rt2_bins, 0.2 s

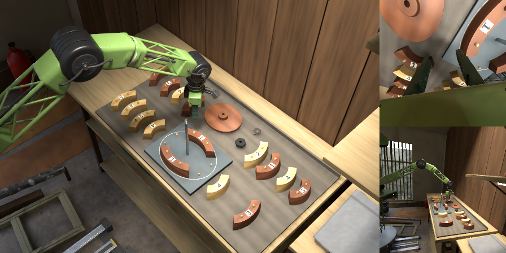R 1038 192 107, 0 0 -100, -43 -90 0, 58. Base. Camera 651 -874 1372, 20 61 -77, 94 -34 -2

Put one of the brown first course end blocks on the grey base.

0 134 167 128 128 128 197 112 128 128 128
